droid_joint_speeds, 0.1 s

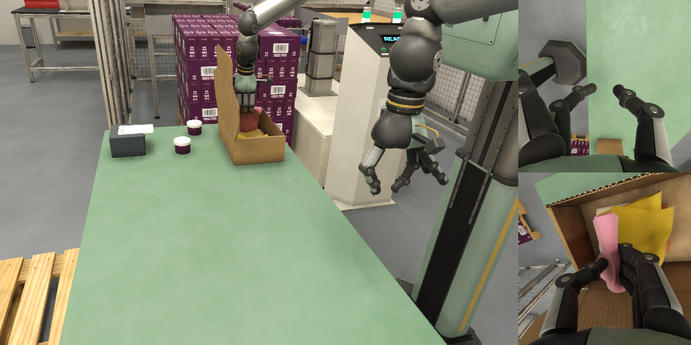R joints 94 48 -126 71 -66 2 31, 565 -501 119, -2 -21 -98, 12 97 -21, 0, tips 0 -4 141, 23 12 147, 0 14 148, -23 12 147. L joints 115 52 -125 115 -71 8 -30, 474 295 241, -1 1 -100, 100 1 -1, 24, tips 0 22 145, 23 -103 129, 0 -20 147, -23 -102 129. Torso joints 891. Base. Camera 869 814 587, -24 -84 -48, -97 25 4

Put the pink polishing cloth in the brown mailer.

[-0.11, -0.19, 0.04, 0.07, -0.06, -0.17, 0.26, 1.00, 0.000, 0.000, 0.000, 0.000, 0.000, 0.000, 0.000, 0.000, 0.000, 0.000, 0.000, 0.000, 0.00, 0.00, 0.00, 0.01, 0.00, 0.00, 0.00, 0.81, 0.000, 0.000, 0.000, 0.000, 0.000, 0.000, 0.000, 0.000, 0.000, 0.000, 0.000, 0.000, 0.000, 0.000, 0.000, 0.00]
